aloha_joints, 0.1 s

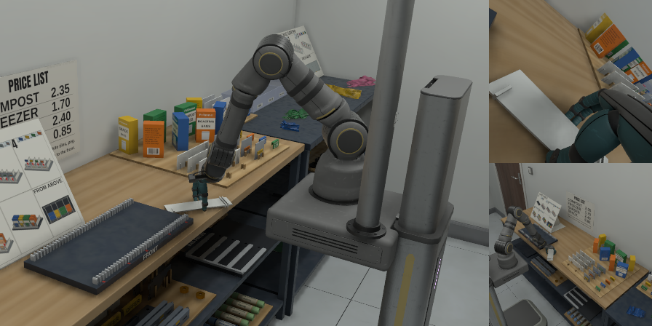R joints -30 40 -17 124 -100 20 155, 457 10 12, 0 0 -100, 77 -64 0, 46, tips 13 8 105, 18 66 105, 3 67 105. Torso joints 579. Base. Camera -327 1377 757, 40 -84 -36, -89 -45 6
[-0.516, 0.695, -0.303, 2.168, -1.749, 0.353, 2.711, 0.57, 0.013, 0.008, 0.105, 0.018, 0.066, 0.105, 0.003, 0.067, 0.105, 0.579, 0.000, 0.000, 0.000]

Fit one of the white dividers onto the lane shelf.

[-0.515, 0.701, -0.301, 2.165, -1.748, 0.351, 2.710, 0.38, 0.013, 0.021, 0.104, 0.018, 0.057, 0.104, 0.003, 0.063, 0.104, 0.579, 0.000, 0.000, 0.000]
